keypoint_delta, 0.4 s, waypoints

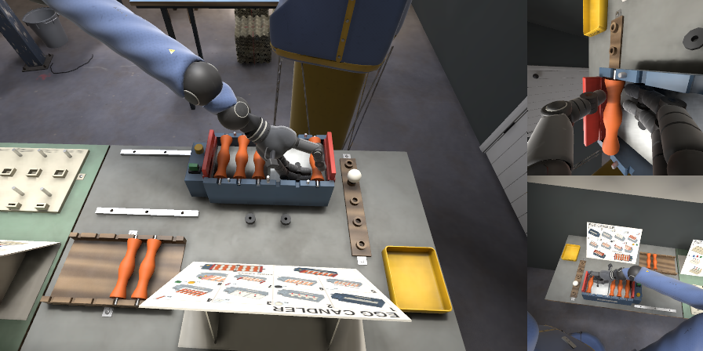R 118 634 443, 74 66 -14, -66 75 3, 29, tips 0 -27 176, 15 25 178, -15 25 178. Base. Camera 1570, -2 83 56, 100 2 0

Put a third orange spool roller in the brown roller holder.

R505503501497505499503498499t500501500i500499500m500499500 B500500500
